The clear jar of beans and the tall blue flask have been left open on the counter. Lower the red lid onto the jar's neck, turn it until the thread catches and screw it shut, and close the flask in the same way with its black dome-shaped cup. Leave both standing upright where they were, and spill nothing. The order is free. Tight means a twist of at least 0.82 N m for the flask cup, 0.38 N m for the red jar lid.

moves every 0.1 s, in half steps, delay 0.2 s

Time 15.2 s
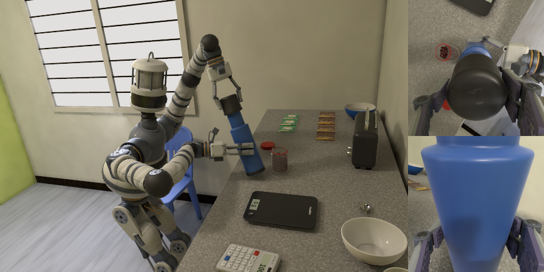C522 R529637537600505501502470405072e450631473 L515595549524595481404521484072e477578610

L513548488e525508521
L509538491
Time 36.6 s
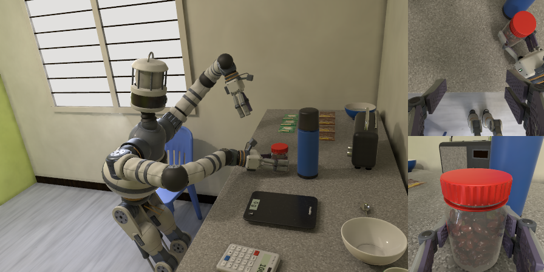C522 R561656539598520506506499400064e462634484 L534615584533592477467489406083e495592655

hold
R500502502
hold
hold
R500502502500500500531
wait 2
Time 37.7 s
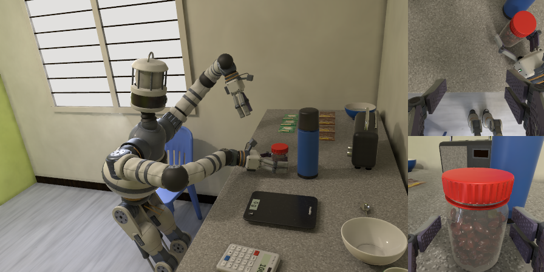C522 R561656539598520506506499400095e462634484 L534615584533592477467489406083e495592655

R478496499
R455490497
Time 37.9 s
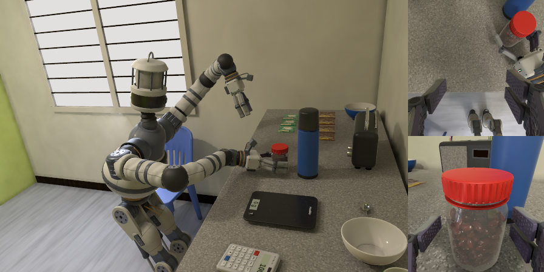C522 R560656539598520506506499400095e462634484 L534615584533592477467489406083e495592655

R437482493
R425478494
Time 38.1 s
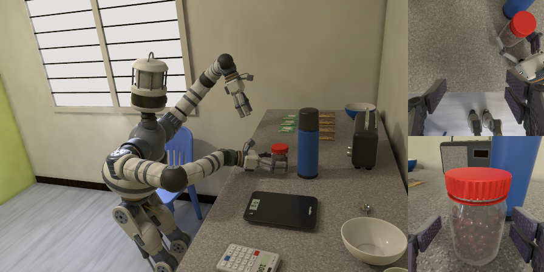C522 R556655539598520506506499400095e460634482 L534615584533592477467489406083e495592655

R423470495
R425466494
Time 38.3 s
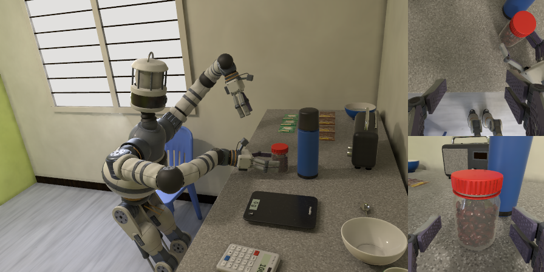C522 R548653538598520506506499400095e456632478 L534615584533592477467489406083e495592655

R437466495
R451472495
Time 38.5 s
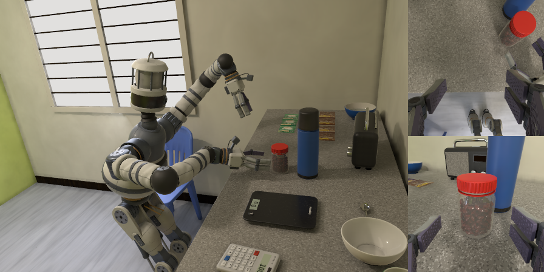C522 R540649538598520506506499400095e453630475 L534615584533592477467489406083e495592655

R473482497
hold
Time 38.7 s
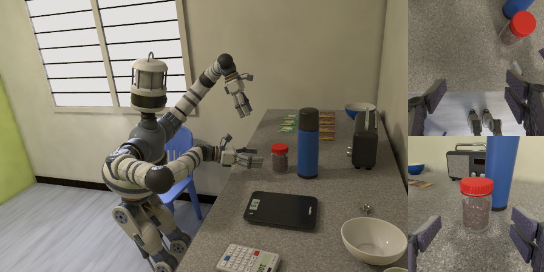C522 R535646538598520506506499400095e450628473 L534615584533592477467489406083e495592655

R500498500
hold
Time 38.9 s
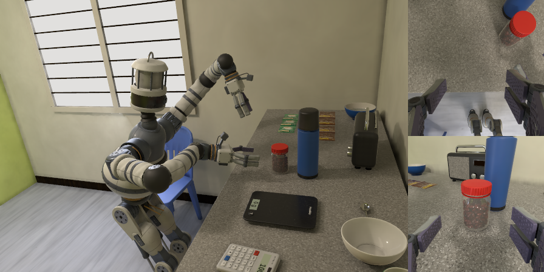C522 R534645537598520506506499400095e449627473 L534615584533592477467489406083e495592655

hold
hold
